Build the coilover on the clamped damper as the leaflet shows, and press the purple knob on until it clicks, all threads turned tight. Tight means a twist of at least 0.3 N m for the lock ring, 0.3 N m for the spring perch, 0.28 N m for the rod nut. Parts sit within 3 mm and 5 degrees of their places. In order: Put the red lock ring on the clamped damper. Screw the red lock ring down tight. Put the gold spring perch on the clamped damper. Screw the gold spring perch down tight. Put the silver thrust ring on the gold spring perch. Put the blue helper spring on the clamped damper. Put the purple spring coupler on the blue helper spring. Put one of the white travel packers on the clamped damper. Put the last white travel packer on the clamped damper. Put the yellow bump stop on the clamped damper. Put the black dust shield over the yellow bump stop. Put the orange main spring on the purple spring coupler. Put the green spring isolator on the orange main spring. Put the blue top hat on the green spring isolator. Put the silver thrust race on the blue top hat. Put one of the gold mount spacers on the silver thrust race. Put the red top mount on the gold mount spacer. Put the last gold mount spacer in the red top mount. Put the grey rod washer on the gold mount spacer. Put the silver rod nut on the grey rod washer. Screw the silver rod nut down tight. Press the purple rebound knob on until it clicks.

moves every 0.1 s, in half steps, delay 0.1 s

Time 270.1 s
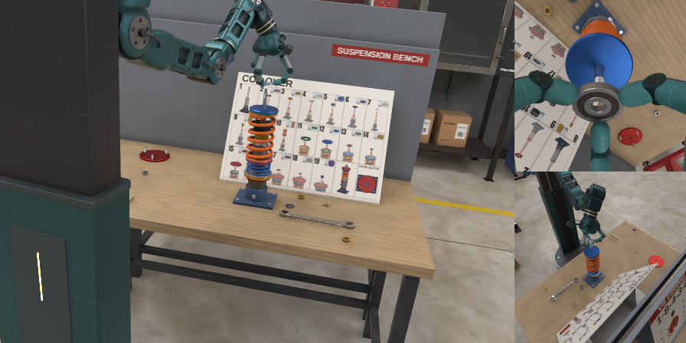C523 R517586612500600499400500492038t500471636i522513636m477513637e476565562

R500512500502500500500i495494497m506493495
R500524500i495494497m506493495
R500536498i495494497m506493495
R500548498i495494497m506493495
R500550500i495494497m506493495
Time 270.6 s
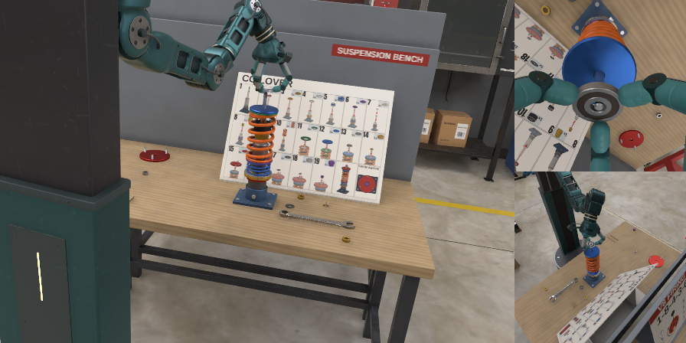C523 R517592611500600500400500492038t500471636i522513636m477513637e475569561

R500548500i495494497m506493496
R500544500i495494497m506493496
R502530500i495494497m505493496
R500518500i495494497m505493496
R500506500i496494497m505493495
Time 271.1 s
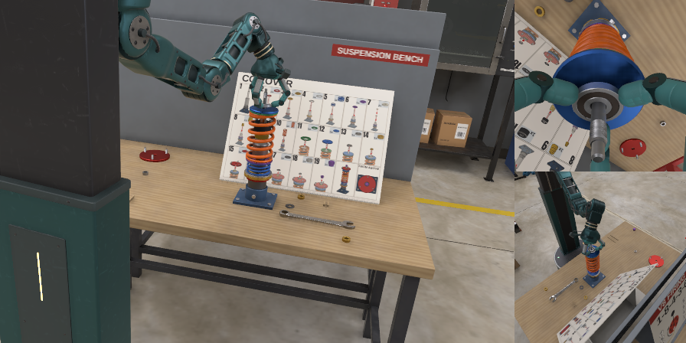C523 R517602611500600500400500492038t500471636i523513636m477513637e474576558

Ri496494497m505493496
Ri496494497m505493496
Ri496493497m505493496
Rt500504498i497495498m504495497
Rt500501499i499498499m501498499
Rt500499500i501500500m499500500
Rt500499500i501501500m499501500
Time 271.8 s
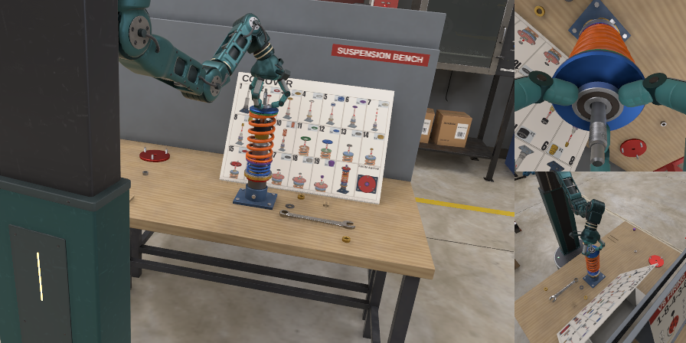C523 R517603611500600501400500492038t500470636i523513637m477513636e474577558

Rt500498500i502501500m498501500
Rt500497500i502501500m497502500
Rt500497501i504502500m496502500
R500500500t500499500
hold
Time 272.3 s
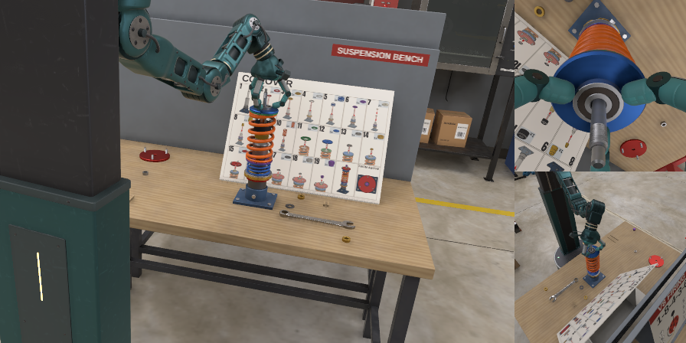C523 R517603611500600500400500492045t500467636i526515637m474515636e474577558

hold
Rt500501500
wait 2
R500486500
R500468500
R500444500
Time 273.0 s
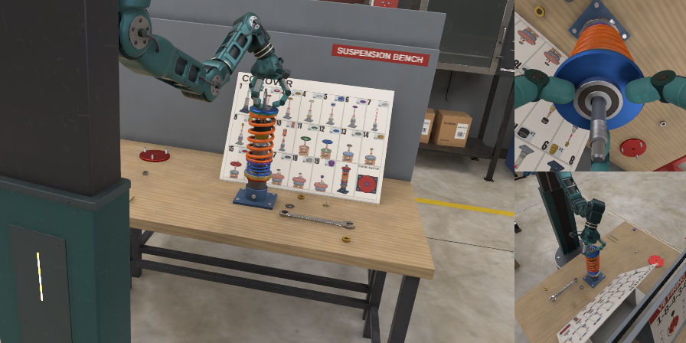C523 R517601611500600500400500492048t500468636i528516637m472516636e474576558

R500426500t500502500i498499500m502499500
R500412500t500505500i496498500m504498500
R500408500
R500424500i495497500m504498500
R500446500i498499499m501500500
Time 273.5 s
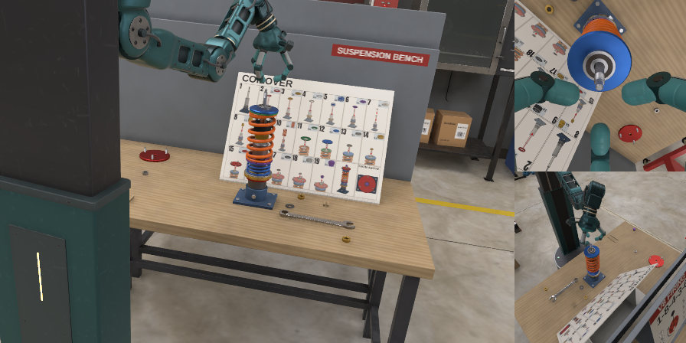C523 R517580612500600501400500492040t500472636i525514637m476514636e476564562

R500474498t500503499i496498498m503498499
R500492500t500499500i499500500m500500501
Rt500501499i497498499m503498499
Rt500501501i500500501m500500501
Rt500502499i498499499m502499499
Rt500501501i501501501m500500501 B507500496
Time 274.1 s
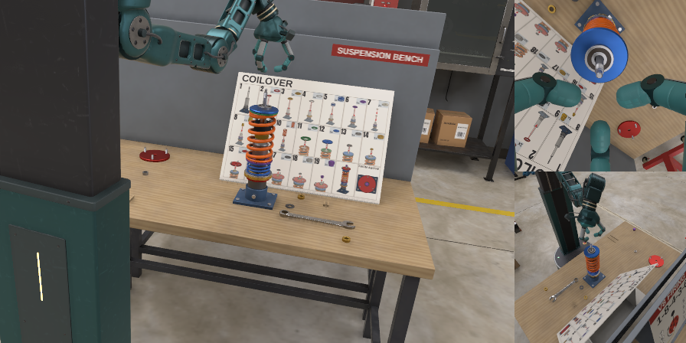C523 R517575611500600500400500492034t500474636i521512636m478512636e477559564

B519500489
B532499480
B543499473
R507508509 B553499469
B560498465
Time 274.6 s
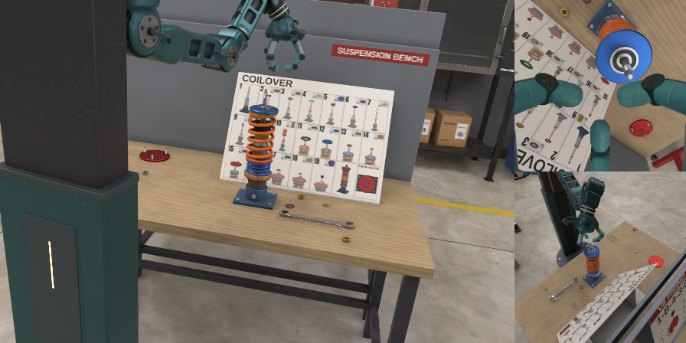C523 R528575618500600501400500498034t500475637i522512637m478513637e486559572

B563498461
R502500498 B563498462
B561498464
R500498498 B557498465
B548498471
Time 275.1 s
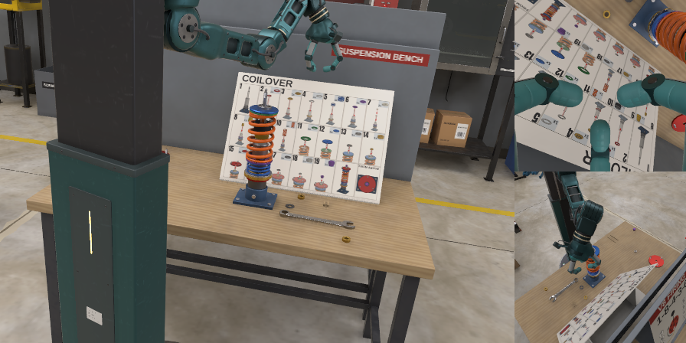C523 R560576634500600500401500511034t500475637i522513637m478513637e511559595

B537499478
B525499486
R492494495 B512500494
R492494495
hold
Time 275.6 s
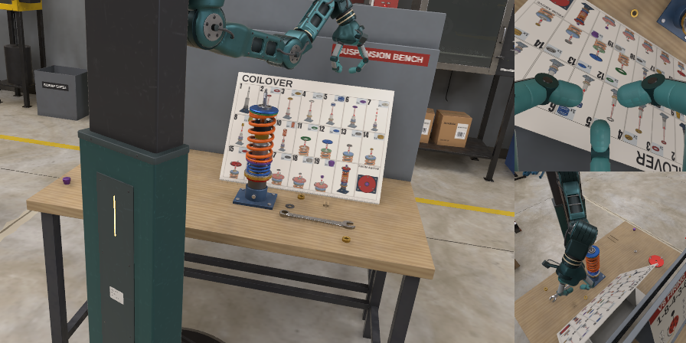C523 R579576641500600500402500519034t500475637i522513637m478513637e527559605

hold
hold
hold
R511494493506506501500
R520484482516514503500
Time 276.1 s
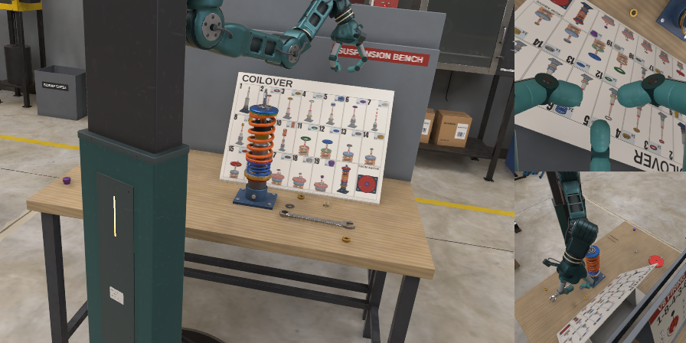C523 R578576641500600500402500518034t500475637i522513637m478513637e526559605

R528484480526524504500
R531494489536532505500
R527514513541538508500
R519532536543540510500
R512542549541542512500
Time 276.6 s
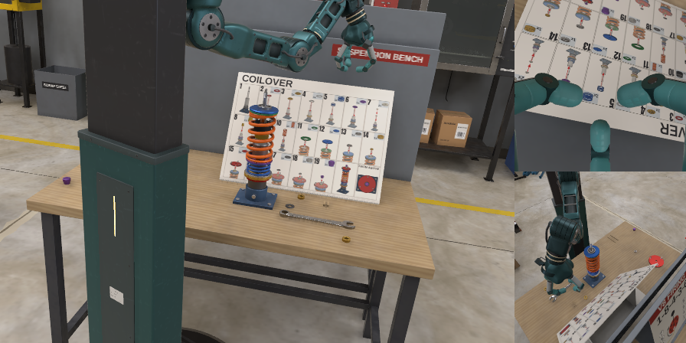C523 R585574640499596526409488539034t500475637i522513637m478512637e533560598

R508542549541544512500
R508540545539546514500
R510538539539546516500
R513536533537546515500
R516536528537546517500
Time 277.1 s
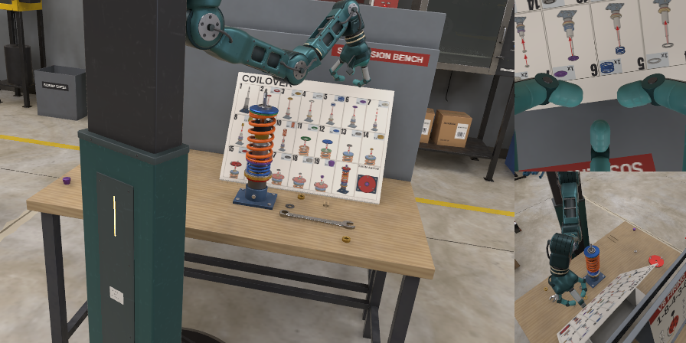C523 R587584653506581559434459563034t500475637i522513637m478512637e532569595

R516534524534548519500
R514534517532548521500
R515534511530548521500
R518536506530548523500
R516538499528550525500
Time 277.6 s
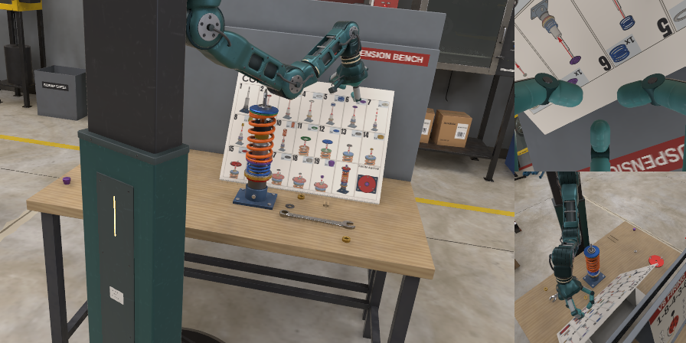C523 R592593659523562575473430566034t500475637i522513637m478512637e530578591

R514540495526550524500
R513542493524550524500
R511544489524550526500
R508546483522550528500
R506548478519550530500
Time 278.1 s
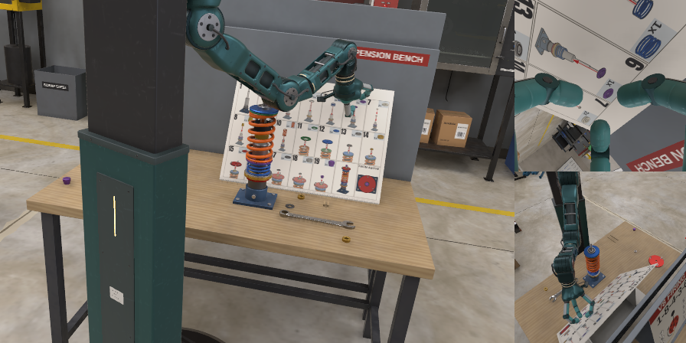C523 R596604658545552573519415549034t500475637i522513637m478512637e527586587

R504552474519550530500
R501554472517550532500
R497556470515550532500
R493556467513548533500
R487560467511548533500
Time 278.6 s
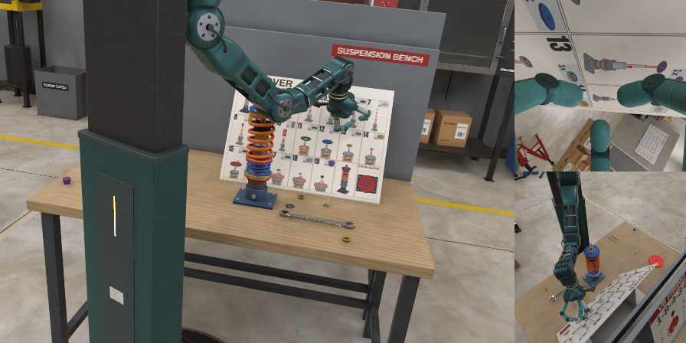C523 R597618651560556557559421517034t500475637i522513637m478512637e524593583

R481560464511550535500
R475562464509550535500
R473560463509548535500
R467560465507548537500
R461560464504548539500
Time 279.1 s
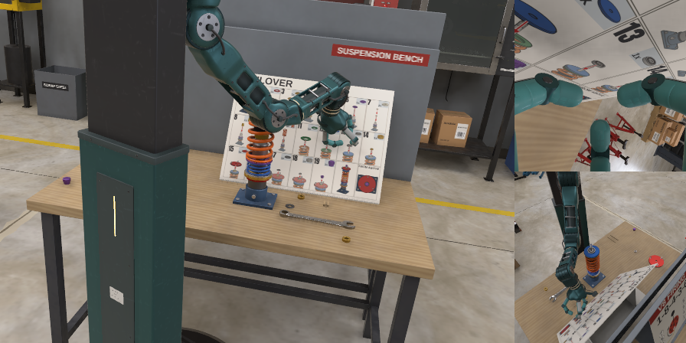C523 R592635641560572535580444478034t500475637i522513637m478512637e520599579

R455560464504548539500
R451558463503548538500
R447554467501546538500
R443552469500546540500
R436550470500544542500
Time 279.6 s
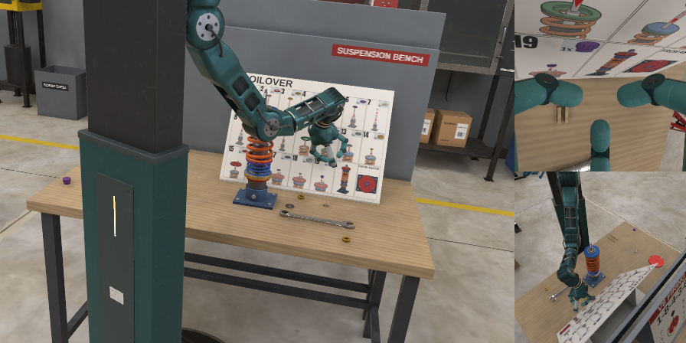C523 R579651631542590514576473441034t500475637i522513637m478512637e516605574

R434544474498544542500
R434538476496542540500
R438532480497538538500
R451524485497528530500
R467516489498518520500
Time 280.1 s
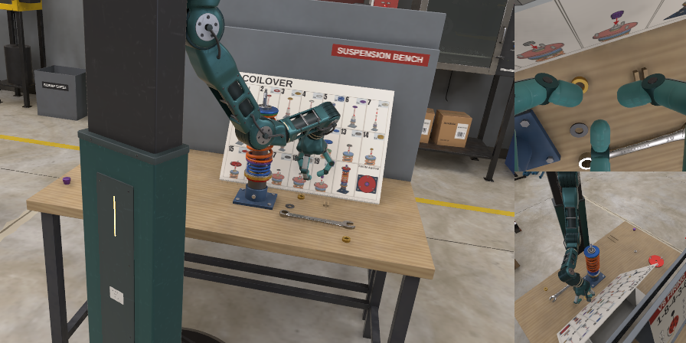C523 R561662623509600501553496415034t500475637i522513637m478512637e511609570

R484508495499510510500
hold
hold
hold
hold
R500512500
